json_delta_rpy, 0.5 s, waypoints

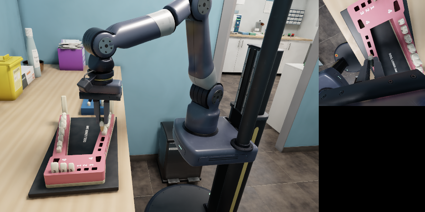R 483 208 128, 0 -1 -100, 99 -14 0, 13. Base. Camera 457 803 453, -22 -88 -42, -98 20 8

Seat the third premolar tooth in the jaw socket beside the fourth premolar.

{"arm": {"position": {"x": 0.4, "y": 0.2, "z": -26.3}, "rotation": {"roll": 0.2, "pitch": -0.1, "yaw": 0.0}, "grip": 0.00}, "base": {"forward": -0.1, "left": 0.1, "turn_left": 0.0}}
